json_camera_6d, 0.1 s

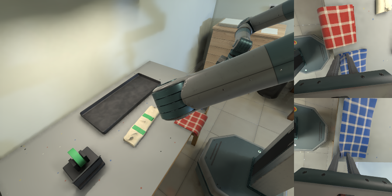R 454 -103 930, -19 66 73, -77 -56 31, 27. L 303 39 787, -10 59 80, -79 -54 29, 27. Base. Camera 1378, -5 -74 -67
{"right": {"position": [0.454, -0.103, 0.930], "rotation": [-0.610, 0.504, -0.612, -0.771, -0.557, 0.309], "gripper": 0.027}, "left": {"position": [0.303, 0.039, 0.787], "rotation": [-0.601, 0.606, -0.521, -0.793, -0.536, 0.290], "gripper": 0.027}, "base": [0.000, 0.000, 0.000]}

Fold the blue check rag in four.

{"right": {"position": [0.464, -0.102, 0.922], "rotation": [-0.610, 0.504, -0.612, -0.771, -0.557, 0.310], "gripper": 0.027}, "left": {"position": [0.312, 0.042, 0.777], "rotation": [-0.601, 0.607, -0.521, -0.793, -0.537, 0.289], "gripper": 0.027}, "base": [0.000, 0.000, 0.000]}
